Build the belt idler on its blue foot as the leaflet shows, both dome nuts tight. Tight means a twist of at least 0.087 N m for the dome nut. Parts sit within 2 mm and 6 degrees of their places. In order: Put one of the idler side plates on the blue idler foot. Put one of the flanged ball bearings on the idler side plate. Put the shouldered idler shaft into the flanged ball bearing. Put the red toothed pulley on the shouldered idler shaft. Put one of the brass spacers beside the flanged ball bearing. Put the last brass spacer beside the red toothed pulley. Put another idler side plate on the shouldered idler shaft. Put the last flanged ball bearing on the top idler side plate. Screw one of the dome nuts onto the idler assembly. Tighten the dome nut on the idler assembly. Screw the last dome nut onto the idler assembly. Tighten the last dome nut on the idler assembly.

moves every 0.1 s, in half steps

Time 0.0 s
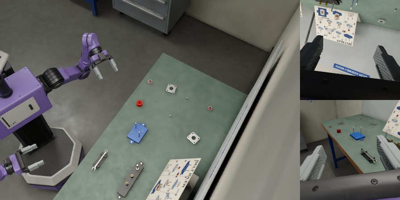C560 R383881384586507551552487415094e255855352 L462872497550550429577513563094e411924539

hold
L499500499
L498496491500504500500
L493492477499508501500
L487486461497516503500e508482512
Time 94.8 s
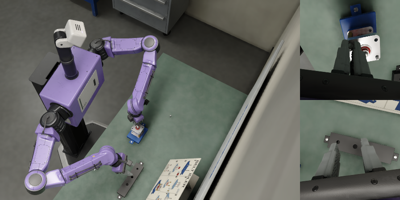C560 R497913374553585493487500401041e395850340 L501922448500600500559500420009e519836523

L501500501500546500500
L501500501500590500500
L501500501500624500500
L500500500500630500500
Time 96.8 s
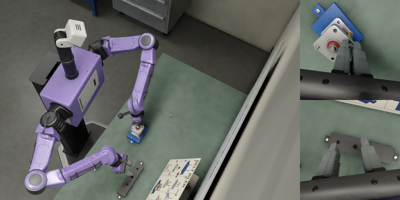C560 R497913374553585493487500401041e395850340 L501922448500600500497500600009e516826520

L500500500501630501500
L499500501500630500500
L499500501500630500500
L499500501500626500500
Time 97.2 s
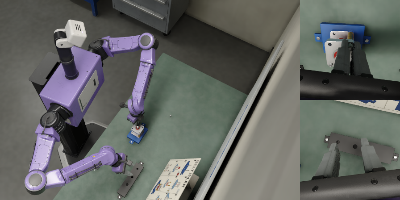C560 R497913374553585493487500401041e395850340 L501922448500600500570500572009e515825519

L499500501501600501500
L499498501501568501500
L499498501500534500500
L499498501500516500510
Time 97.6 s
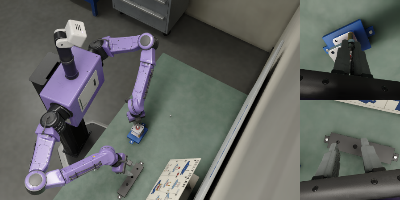C560 R497913374553585493487500401041e395850340 L501922448500600500592500539009e515825519

L499498501500504500505
hold
hold
L501500499500492500500
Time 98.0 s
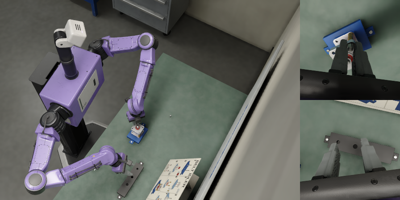C560 R497913374553585493487500401041e395850340 L501922448500600500593500538014e515824519

L501502499500454500500
L500500500500410500500
L500500500500376500500
L499500501500366500500
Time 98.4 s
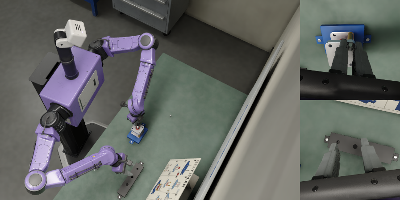C560 R497913374553585493487500401041e395850340 L501922448500600500568500573014e515825519

L500500500500364500500
L500500500500364500500e500500500
L500500500500364500500
L500500500500364500500
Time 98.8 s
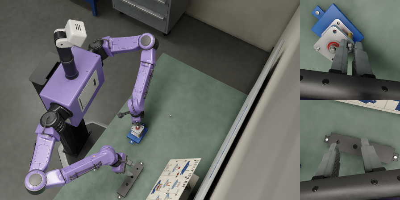C560 R497913374553585493487500401041e395850340 L501922448500600500481500598014e516826519

L500500500500364500500
L501500501500364500500
L501500501500364500500
L500500500500364500500
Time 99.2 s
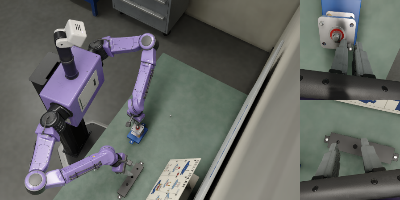C560 R497913374553585493487500401041e395850340 L501922448500600500414500552014e516827520

L500500500500364500500
L500500500500364500500
L499500501500364500500
L499500501500364500500
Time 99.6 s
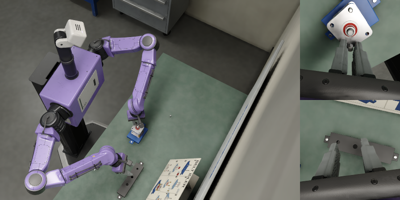C560 R497913374553585493487500401041e395850340 L501922448500600500404500471014e517829521

L499500501500364500500
L500498500500364500500
L500500500501364499500
L500500500500364500500
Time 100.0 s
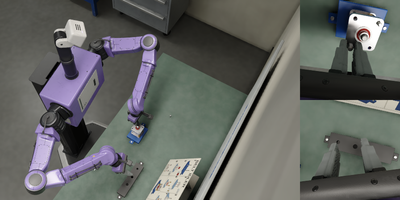C560 R497913374553585493487500401041e395850340 L501922448500600500457500409014e518832522

L501500499500364500500
L500500500500364500500
L500500500501364501500
L500500500500368500500
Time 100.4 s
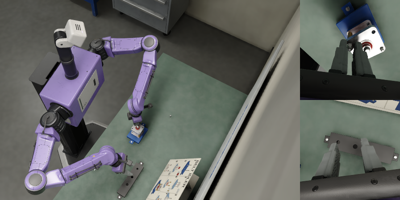C560 R497913374553585493487500401041e395850340 L501922448500600500539500408014e519835523

L500500500500386500500
L500500500500410500500
L499500501500446500500
hold
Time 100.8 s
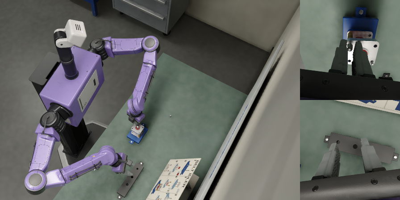C560 R497913374553585493487500401041e395850340 L501922448500600500579500438014e519838524

hold
hold
L500500500500500500486
hold
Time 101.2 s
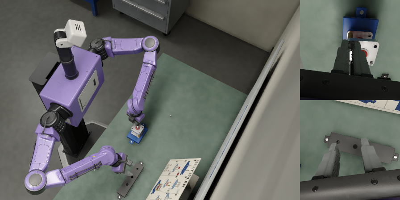C560 R497913374553585493487500401041e395850340 L501922448500600500579500439009e519838524

hold
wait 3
L500500500500546500500
L500500500500594500500
L500500500500628500500
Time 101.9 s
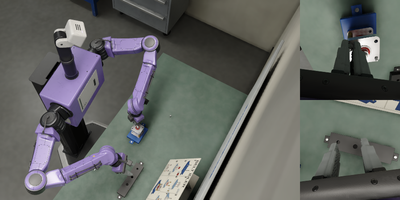C560 R497913374553585493487500401041e395850340 L501922448500600500554500416009e519837524

L500500500500634500500
L500500500500636500500
L500500500500636500500
L500500500500636500500
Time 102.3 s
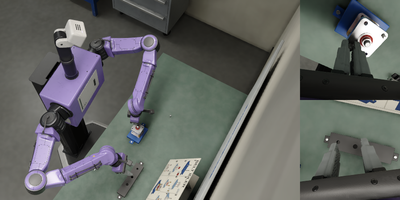C560 R497913374553585493487500401041e395850340 L501922448500600500475500403009e518834523

L500500500500636500500
L500498500499636499500
L500498500499636499500
L500498500499636499500
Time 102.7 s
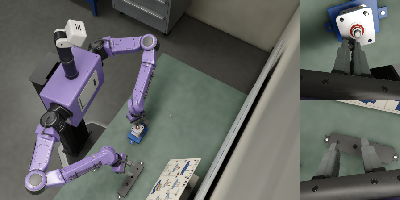C560 R497913374553585493487500401041e395850340 L501922448500600500411500454009e518831522

L500498500500636500500
L500498500500636500500
L500498500500636500500
L500498500500636500500
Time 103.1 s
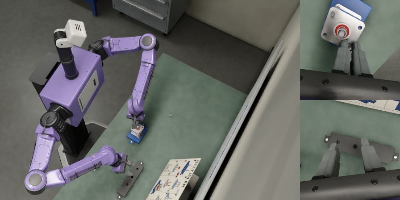C560 R497913374553585493487500401041e395850340 L501922448500600500406500535009e517829521

L500498500500636500500
L500498500500636500500
L500498500500636500500
L500498500500636500500
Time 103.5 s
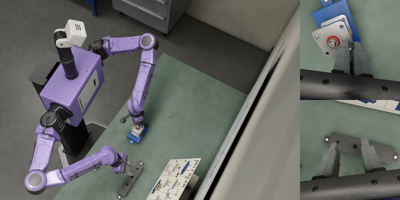C560 R497913374553585493487500401041e395850340 L501922448500600500463500593009e516827520

L500498500500636500500
L500498500500636500500
L500498500500636500500
L500498500500636500500
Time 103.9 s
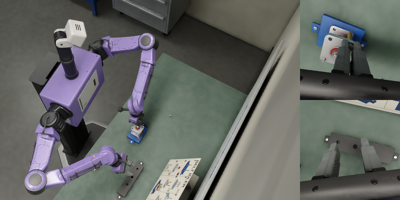C560 R497913374553585493487500401041e395850340 L501922448500600500544500590009e516826519

L500498500500632500500
L500498500500614500500
L500498500500588500500
L500498500500552500500
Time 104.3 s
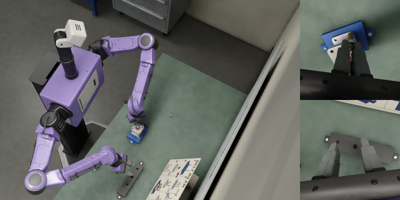C560 R497913374553585493487500401041e395850340 L501922448500600500590500544009e515825519

L500498500500524500510
L500498500500506500505
L499498501500494500500
L499500501500454500500
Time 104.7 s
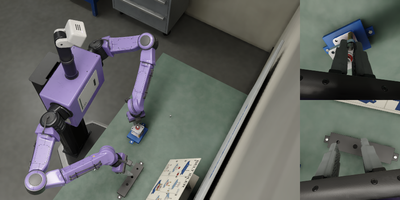C560 R497913374553585493487500401041e395850340 L501922448500600500591500540014e515825519

L500500500500408500500e499498499
L500500500500376500500
L500500500500366500500
L500500500500364500500
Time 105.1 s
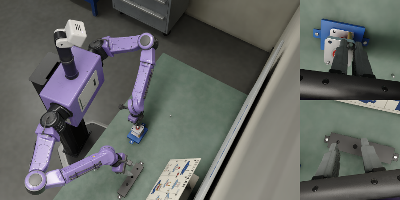C560 R497913374553585493487500401041e395850340 L501922448500600500541500591014e515825519

L500500500500364500500
L500500500500364500500
L500500500500364500500
L500500500500364500500
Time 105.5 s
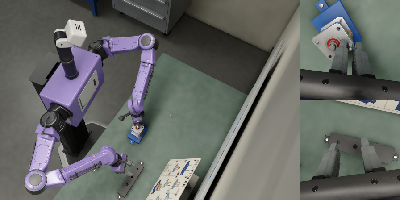C560 R497913374553585493487500401041e395850340 L501922447500600500460500592014e516826519

L500500500500364500500
L499500501500364500500
L500500503500364500500
L501500501500364500500
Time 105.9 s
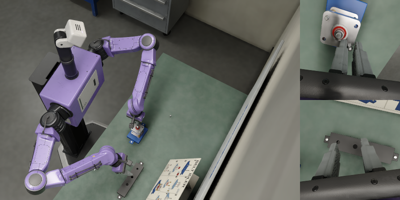C560 R497913374553585493487500401041e395850340 L501922448500600500405500532014e517828521

L500500500500364500500
L500500500500364500500
L500500500501364499500
L500500500501364499500
